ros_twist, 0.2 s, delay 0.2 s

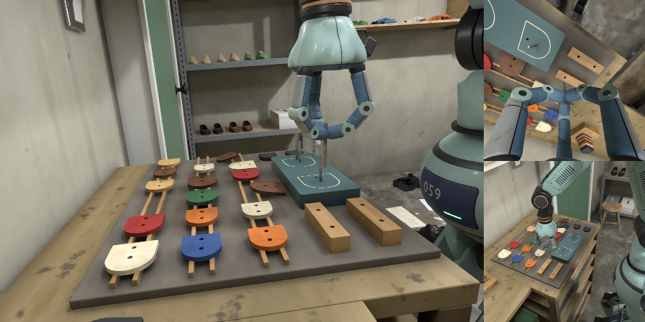R 369 142 134, 1 0 -100, 1 100 0, 0, tips 0 -7 132, 7 4 132, -7 4 132. Base. Camera 525 537 229, -10 -96 -28, -99 12 -7

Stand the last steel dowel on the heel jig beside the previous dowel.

twist: {linear: {x: -0.047, y: -0.205, z: -0.010}, angular: {x: 0.00, y: 0.00, z: 0.00}}
gripper: {position: 0.001}
thumb: {thumb_x: 0.000, thumb_y: 0.000, thumb_z: 0.000}
index: {index_x: 0.000, index_y: 0.000, index_z: 0.000}
middle: {middle_x: 0.000, middle_y: 0.000, middle_z: 0.000}
cmd_vel: {linear: {x: 0.000, y: 0.000}, angular: {z: 0.00}}
